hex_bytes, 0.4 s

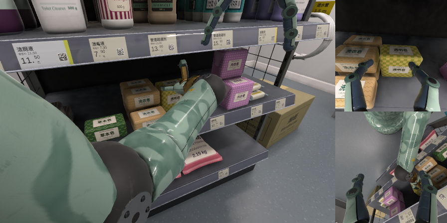R 98 34 220, 0 100 0, -93 0 37, 83, tips 0 -50 96, 0 49 97. L 16 192 437, -38 31 87, 92 0 40, 55, tips 0 33 96, 0 -33 97. Camera 304, 0 54 84, 100 0 0

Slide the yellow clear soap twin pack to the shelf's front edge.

7ED7CD7D180080080000080080080080080080084F91A8EA80080080056E800800800800800800
